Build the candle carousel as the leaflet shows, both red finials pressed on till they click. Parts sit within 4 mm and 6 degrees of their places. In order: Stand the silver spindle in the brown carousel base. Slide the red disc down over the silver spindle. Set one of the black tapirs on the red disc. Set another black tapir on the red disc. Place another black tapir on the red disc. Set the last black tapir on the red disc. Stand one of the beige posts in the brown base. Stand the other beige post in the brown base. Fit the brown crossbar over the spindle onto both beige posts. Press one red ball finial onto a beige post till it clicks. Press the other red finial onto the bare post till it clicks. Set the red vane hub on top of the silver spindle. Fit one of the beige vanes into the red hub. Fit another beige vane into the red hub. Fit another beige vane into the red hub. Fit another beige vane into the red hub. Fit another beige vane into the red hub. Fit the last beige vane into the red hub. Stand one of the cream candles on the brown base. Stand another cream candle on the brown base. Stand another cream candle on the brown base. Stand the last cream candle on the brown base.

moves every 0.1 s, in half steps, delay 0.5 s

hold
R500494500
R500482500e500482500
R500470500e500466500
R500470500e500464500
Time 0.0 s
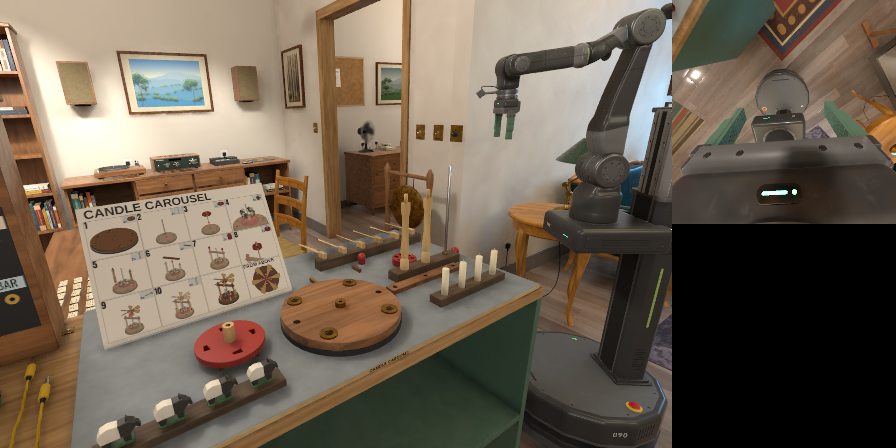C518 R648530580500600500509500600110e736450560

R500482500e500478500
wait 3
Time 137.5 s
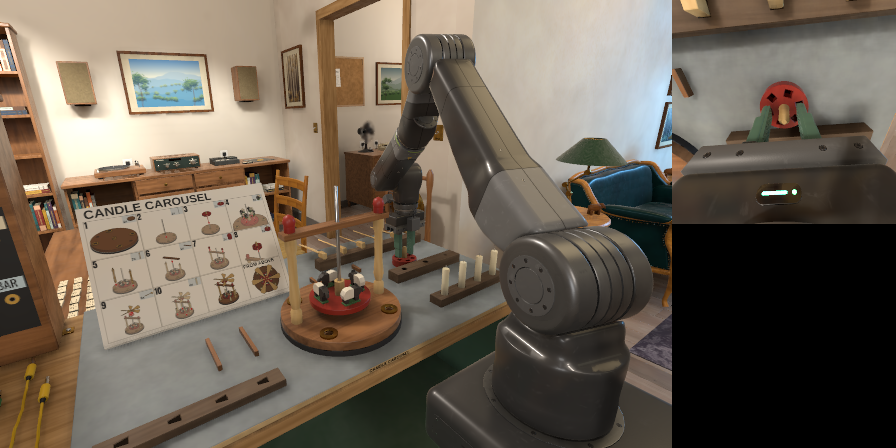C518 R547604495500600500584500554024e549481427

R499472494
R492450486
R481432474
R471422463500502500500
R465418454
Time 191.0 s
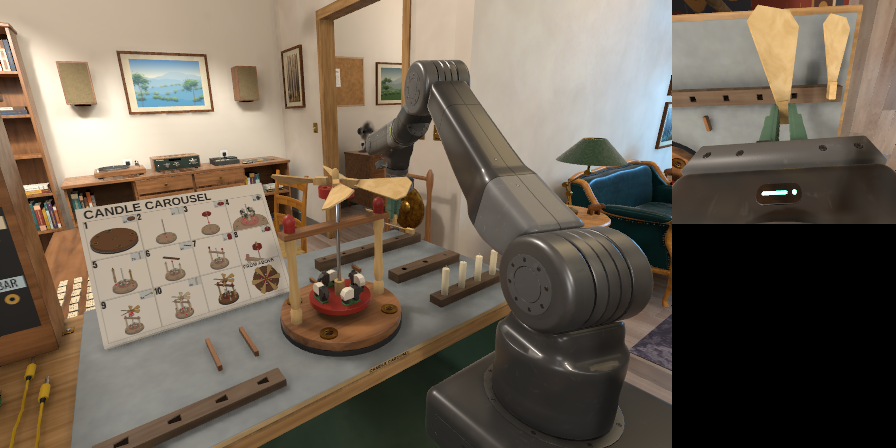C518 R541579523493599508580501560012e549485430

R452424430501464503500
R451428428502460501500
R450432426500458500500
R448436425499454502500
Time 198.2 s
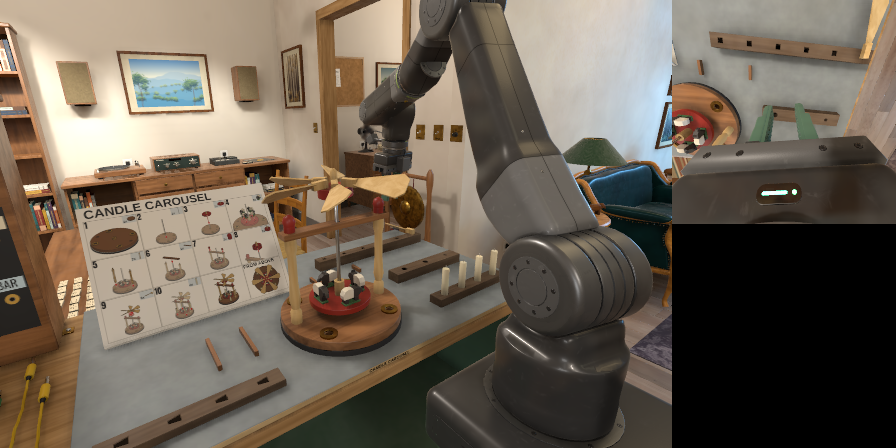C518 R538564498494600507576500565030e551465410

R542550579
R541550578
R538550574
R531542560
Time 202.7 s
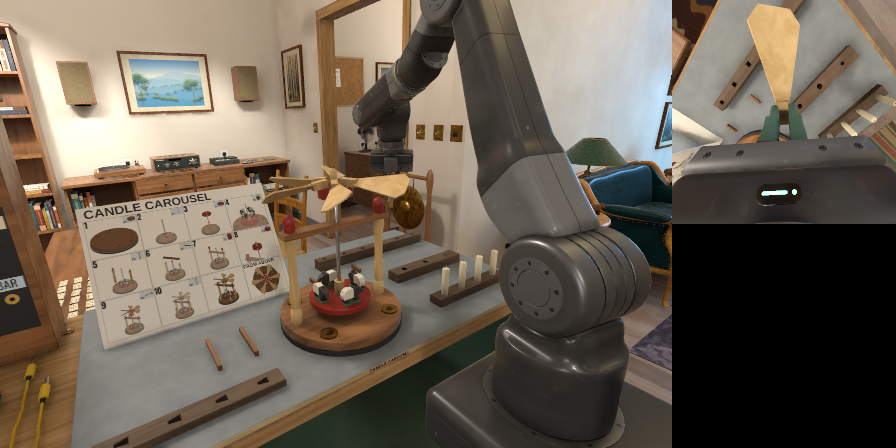C518 R534557483503599512596500471012e550455393

R460446418500534500500
R458446417500528500500
R458448417500524500500
R459452415498520499500
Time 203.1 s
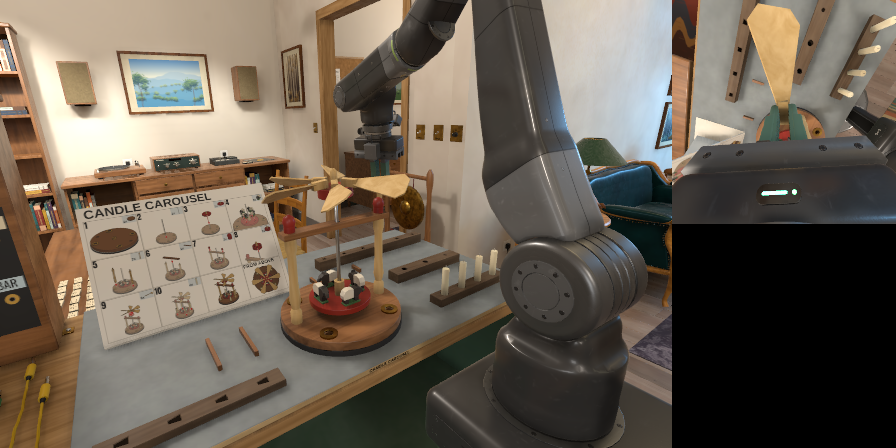C518 R525546464508599511580500440012e551449378

R460460418498518499500
R466478431500512500500
R477496450499508502500
R488502474
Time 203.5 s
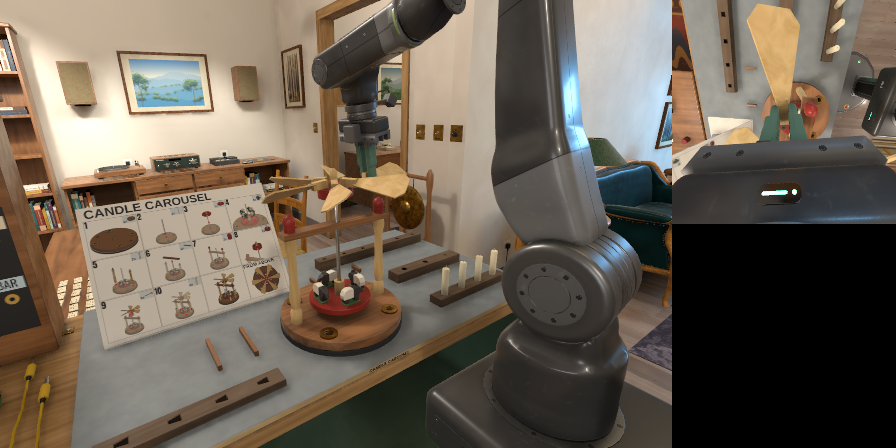C518 R515534446511599510563501422012e555446365

hold
hold
hold
R500504500
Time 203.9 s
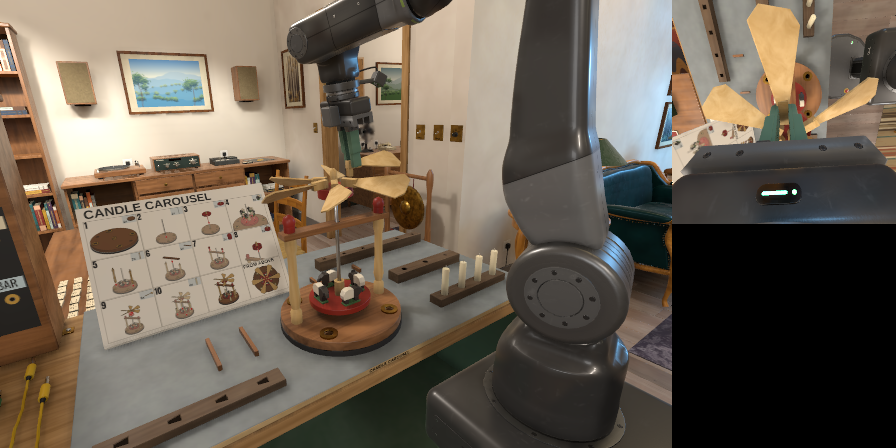C518 R507527430513599509554501416012e558444358

R497510501
R499514502
R500514500
R503514499
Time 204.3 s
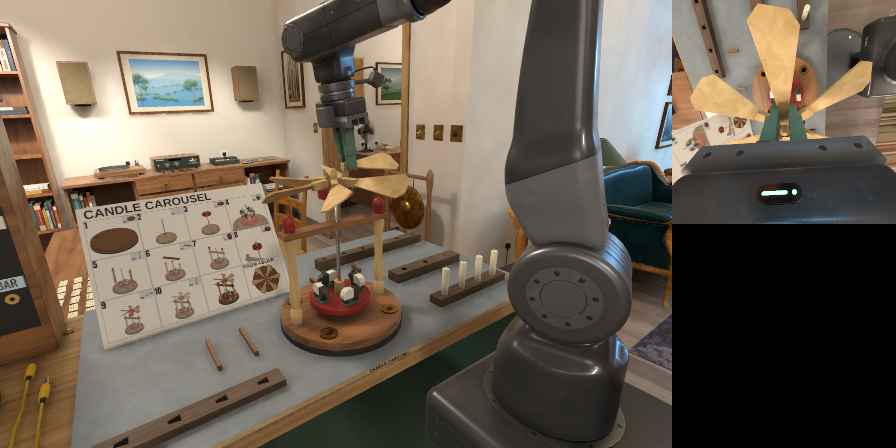C518 R506528428512599508553500415012e558444357

R501516498
R500520500
R500520500
R503512499
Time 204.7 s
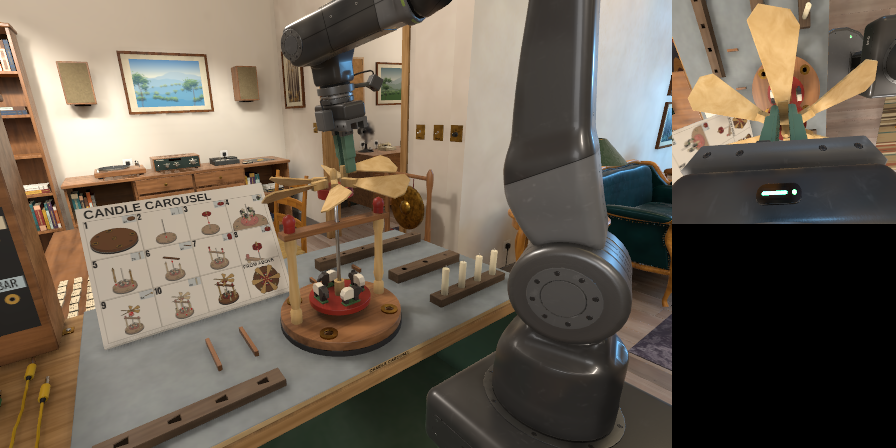C518 R506530428512599508553500415012e557444358

R503504499
hold
hold
R501502498500500500510
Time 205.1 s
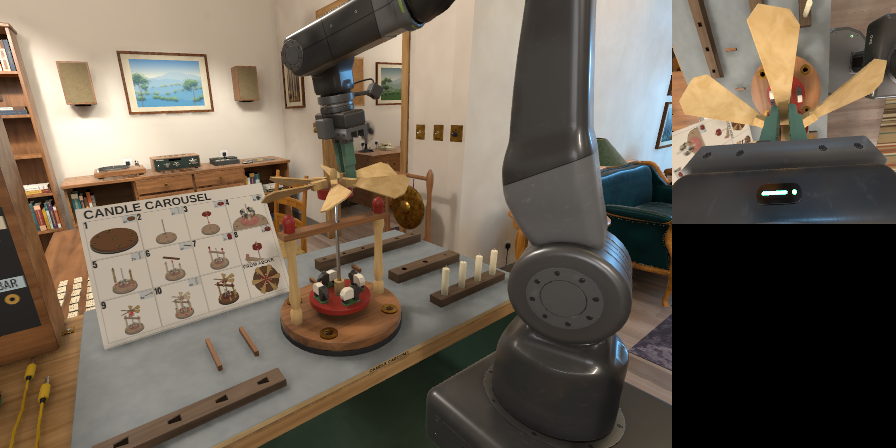C518 R506534429512599508553500415012e556445359

R501502498500500500507
hold
hold
hold
hold
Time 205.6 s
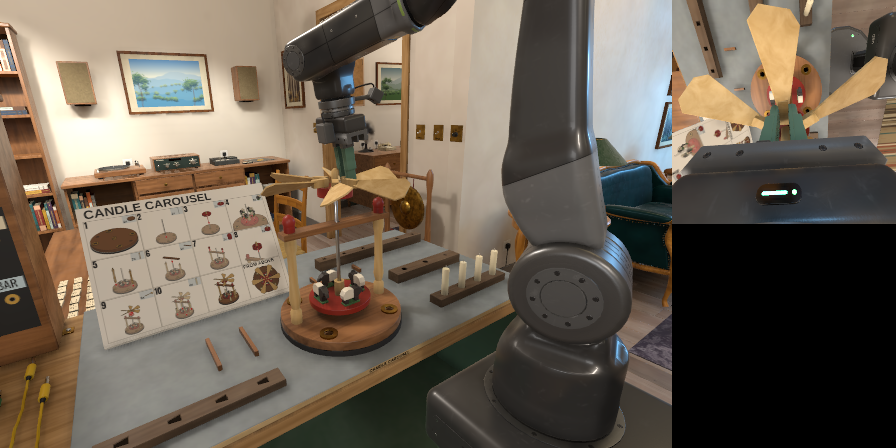C518 R506535428512599508553500415012e556445359

R501490498
R498472499
R508466503500496500500
R531472510501488498500
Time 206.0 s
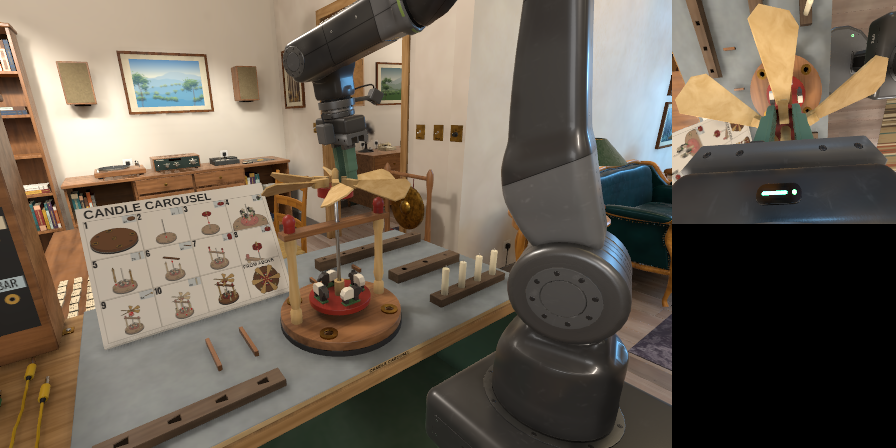C518 R506535428512599508553500415019e556445359

R559478523502480497500
R580482534503472495500
R593488540506462494500
R596498542507454493500
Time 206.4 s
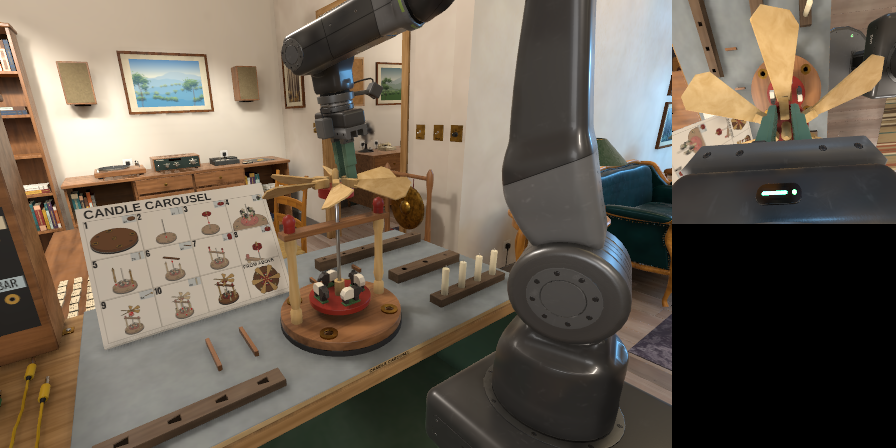C518 R506531429512599508554500416019e557444358

R595508541509448494503
R589518542511440493500
R582524538513434494505
R573530534513432494500
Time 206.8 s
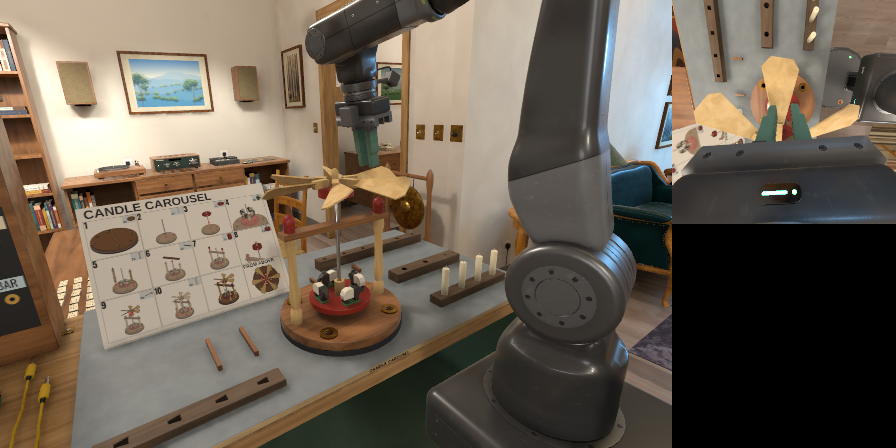C518 R522527436513598513571500429019e564443355

R563534531515434495500
R554536527515434498500
R547538523514434500504
R542540520513434501500
